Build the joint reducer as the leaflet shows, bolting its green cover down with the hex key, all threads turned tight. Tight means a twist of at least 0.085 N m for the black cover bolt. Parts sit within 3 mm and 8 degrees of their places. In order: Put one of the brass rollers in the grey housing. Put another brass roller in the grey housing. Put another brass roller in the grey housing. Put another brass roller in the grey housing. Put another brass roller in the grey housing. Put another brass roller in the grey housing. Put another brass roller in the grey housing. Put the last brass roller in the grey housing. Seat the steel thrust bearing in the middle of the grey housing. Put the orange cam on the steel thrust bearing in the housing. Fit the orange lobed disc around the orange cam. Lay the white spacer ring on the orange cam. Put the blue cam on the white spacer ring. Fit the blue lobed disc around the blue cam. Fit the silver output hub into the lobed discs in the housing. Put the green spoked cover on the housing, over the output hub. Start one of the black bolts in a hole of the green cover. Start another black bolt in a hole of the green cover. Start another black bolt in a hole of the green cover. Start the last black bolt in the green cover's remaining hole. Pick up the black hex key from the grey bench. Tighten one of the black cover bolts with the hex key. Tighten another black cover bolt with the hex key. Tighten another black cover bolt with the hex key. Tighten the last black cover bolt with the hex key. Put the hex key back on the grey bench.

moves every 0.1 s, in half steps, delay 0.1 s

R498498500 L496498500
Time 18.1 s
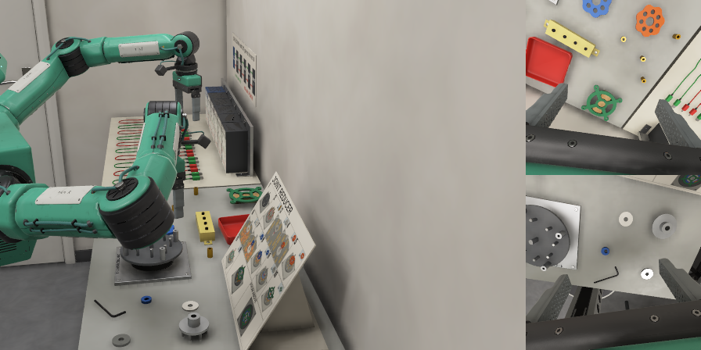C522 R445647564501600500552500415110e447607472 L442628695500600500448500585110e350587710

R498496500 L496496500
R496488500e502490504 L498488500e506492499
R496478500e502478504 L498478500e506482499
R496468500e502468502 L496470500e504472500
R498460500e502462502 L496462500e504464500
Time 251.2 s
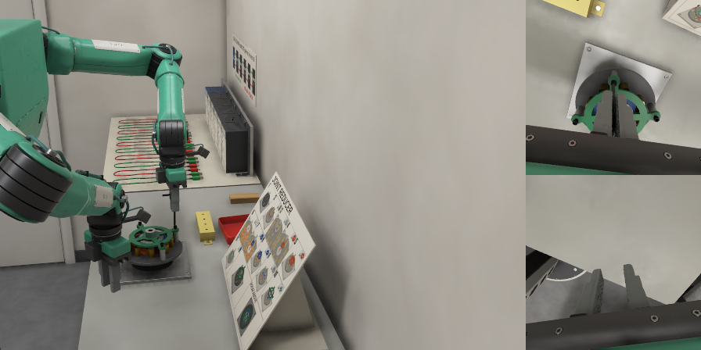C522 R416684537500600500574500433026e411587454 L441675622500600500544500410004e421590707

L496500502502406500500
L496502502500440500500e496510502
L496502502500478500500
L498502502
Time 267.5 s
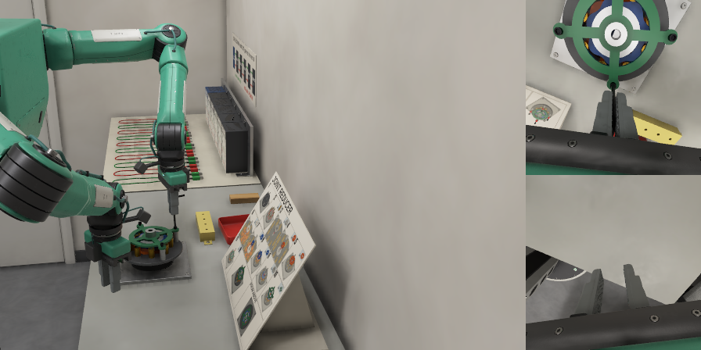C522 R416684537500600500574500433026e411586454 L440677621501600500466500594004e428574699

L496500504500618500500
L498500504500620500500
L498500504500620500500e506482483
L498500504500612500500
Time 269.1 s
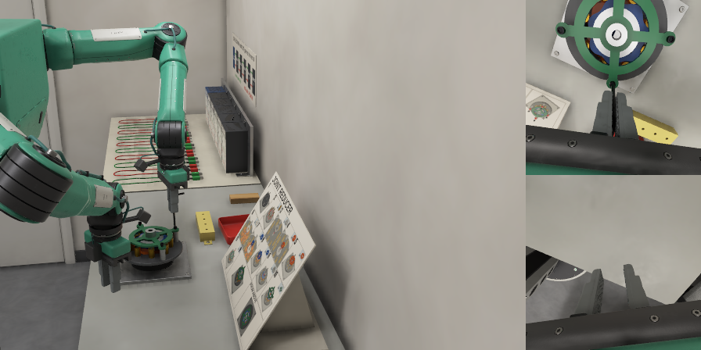C522 R416684537500600500574500433026e411587454 L440675621500600500444500583004e428574700

L500498500500382500500
L500500500500380500500e496520504
L500500502500380500500
L500498502500380500500
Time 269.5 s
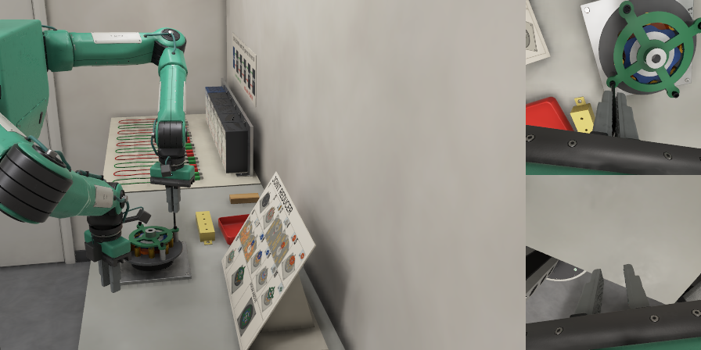C522 R416684537500600500574500433026e411586454 L441675621500600500400500497004e426579702

L500498502500380500500e493524509
L500498504500380498500
L498500502500380498500
L498500502500380500500e493524507
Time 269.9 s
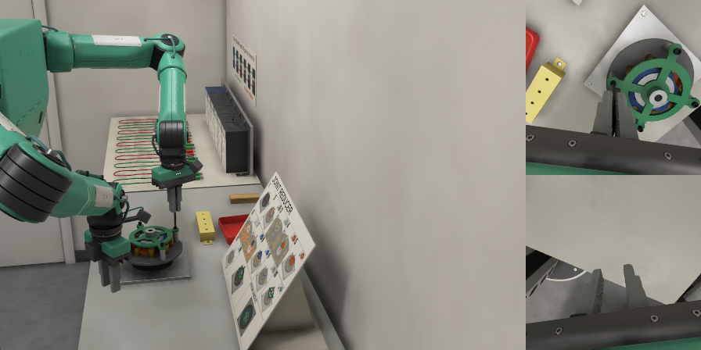C522 R416684537500600500574500433026e411587454 L441675621500600500430500428004e424583704

L498498504500380500500
L498498504502380500500
L496500504500380502500e492524505
L496498502500380500500
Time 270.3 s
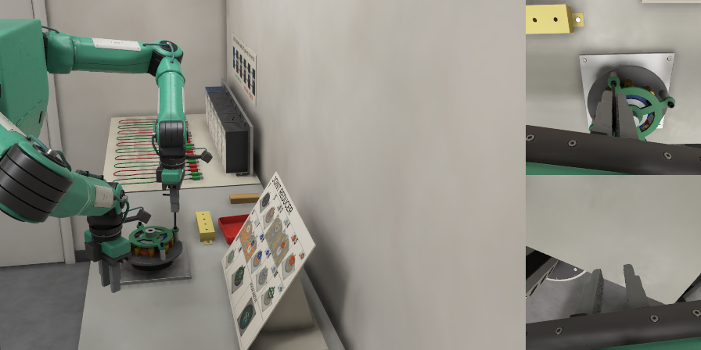C522 R416684537500600500574500433026e411586454 L441675621501600500511500401004e422588707

L496498502500382500500
L496500502500388500500e491526505
L496500502500428500500
L496502502
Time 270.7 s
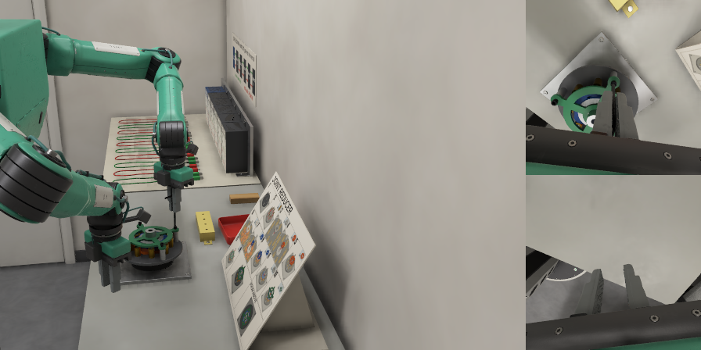C522 R416684537500600500574500433026e411587454 L441675622500600500583500444004e420594708

L498504500500496500500
L498504500
L498504500
L498506500
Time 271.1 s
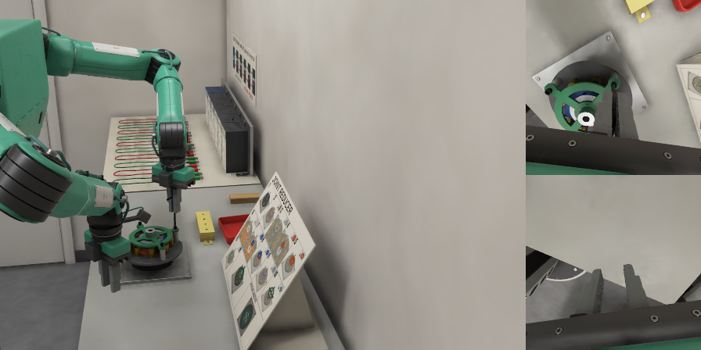C522 R416684537500600500574500433026e411587454 L441676622500600500589500454004e420594708

hold
L496500502
hold
hold
L498500500502550500500
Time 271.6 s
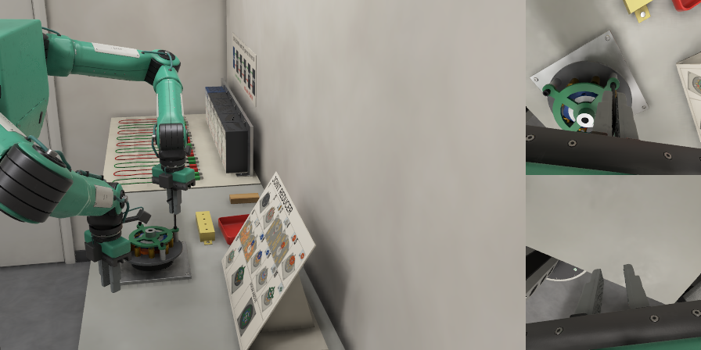C522 R416684537500600500574500433026e411587454 L441677622501600500589499454004e420595708

L500500500502598500500
L500500500500618500500e513474489
L498500500500618500500
L498500500500620500500e514472484
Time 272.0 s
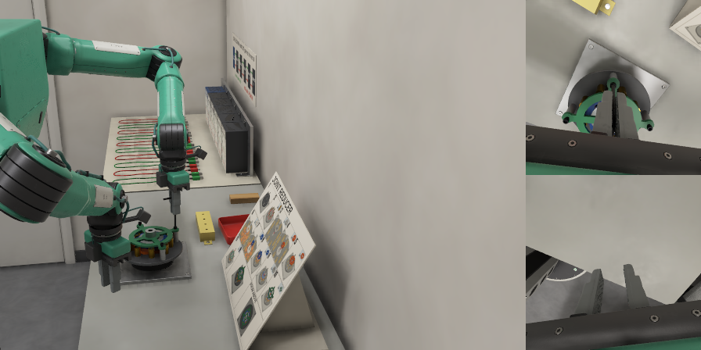C522 R416684537500600500574500433026e411587454 L441677621501600500540500408004e421592707

L498500498500620500500
L498500498500618500500
L498500498500620500500e511474489
L496500498500622500500
